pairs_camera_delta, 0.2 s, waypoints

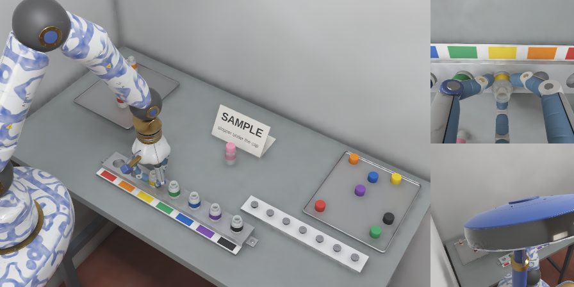R -153 86 1429, 0 69 72, -44 -65 62, 25, tips 0 -21 146, 18 10 146, -17 10 145. Base. Camera 1134, 0 -69 -72

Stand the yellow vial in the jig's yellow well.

position x=+1 y=+0 z=+0 grip=+1 thumb thumb_x=+0 thumb_y=-1 thumb_z=+0 index index_x=+1 index_y=+0 index_z=+0 middle middle_x=-1 middle_y=+0 middle_z=+0
